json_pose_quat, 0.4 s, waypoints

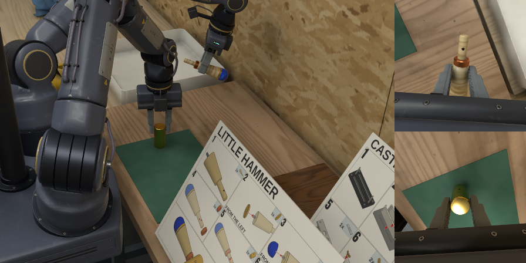R 361 134 62, -1 0 -100, 96 -28 -1, 31. L 549 270 138, -30 16 -94, 47 88 -1, 26. Base. Camera -95 -1051 917, 36 75 -56, 91 -42 2
{"right": {"position": [0.361, 0.134, 0.062], "rotation": [0.002, -0.801, -0.598, 0.002], "gripper": 0.031}, "left": {"position": [0.549, 0.270, 0.138], "rotation": [0.168, -0.240, -0.955, -0.039], "gripper": 0.026}, "base": [0.000, 0.000, 0.000]}

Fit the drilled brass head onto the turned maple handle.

{"right": {"position": [0.361, 0.133, 0.061], "rotation": [0.002, -0.801, -0.598, 0.003], "gripper": 0.053}, "left": {"gripper": 0.000}}
